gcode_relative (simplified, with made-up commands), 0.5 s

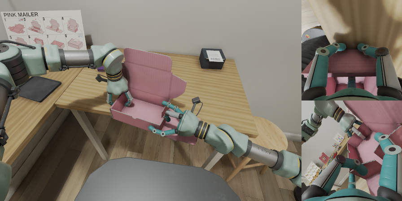R 442 31 890, 35 94 -3, 15 -9 -98, 92, tips 0 27 98, 63 30 149, -55 33 149. L 533 210 817, 0 -2 -100, 96 26 -1, 35, tips 0 25 147, 22 -13 146, -22 -13 147. Base. Head 8 48. Camera 101 11 1339, 66 9 -75, 14 -99 0

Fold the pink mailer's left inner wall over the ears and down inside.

T1 G91 G1 X0.0 Y0.0 Z0.0 A0.0 B0.0 C0.0 S96.2
T2 G91 G1 X-0.2 Y0.7 Z1.3 A0.0 B0.0 C0.0 S37.5
T2 M100 (index) -1.1 0.5 -0.8
